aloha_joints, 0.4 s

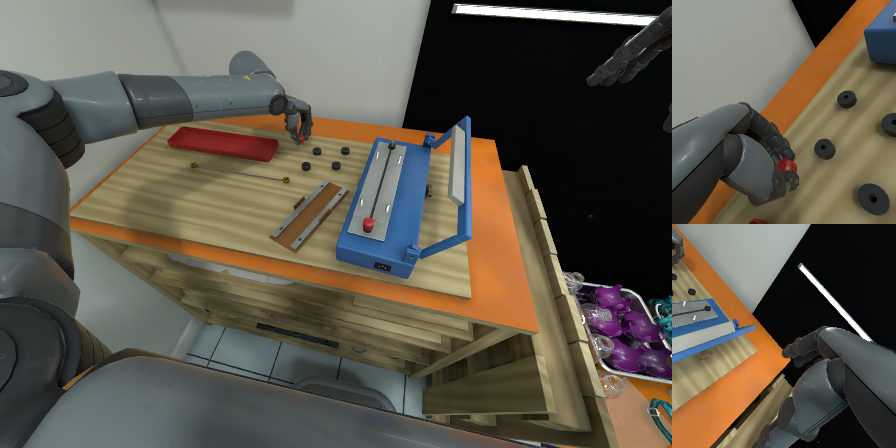R joints 47 92 -10 118 96 -84 28, 522 -303 320, 0 0 -100, 97 26 0, 96, tips 17 -13 122, 29 106 123, 6 107 125, -18 107 121. L joints 82 65 -89 85 85 -39 23, 720 235 57, 0 0 -100, -93 36 0, 11, tips 17 -33 123, 25 -60 124, 6 -60 124, -14 -43 56. Torso joints 595. Base. Camera 123 15 482, 59 12 -80, 19 -98 0
[1.436, 1.128, -1.555, 1.491, 1.492, -0.684, 0.396, 0.11, 0.017, -0.033, 0.123, 0.025, -0.060, 0.124, 0.006, -0.060, 0.124, -0.014, -0.043, 0.056, 0.813, 1.608, -0.169, 2.052, 1.668, -1.471, 0.485, 1.00, 0.017, -0.013, 0.122, 0.029, 0.106, 0.123, 0.006, 0.107, 0.125, -0.018, 0.107, 0.121, 0.595, 0.000, 0.000, 0.000]

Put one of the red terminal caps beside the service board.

[1.391, 1.115, -1.583, 1.482, 1.378, -0.642, 0.525, 0.00, 0.020, -0.051, 0.117, 0.024, -0.051, 0.121, 0.006, -0.051, 0.120, -0.013, -0.042, 0.057, 0.811, 1.610, -0.168, 2.053, 1.669, -1.470, 0.485, 1.00, 0.017, -0.013, 0.122, 0.029, 0.106, 0.124, 0.006, 0.107, 0.125, -0.018, 0.107, 0.121, 0.595, 0.000, 0.000, 0.000]
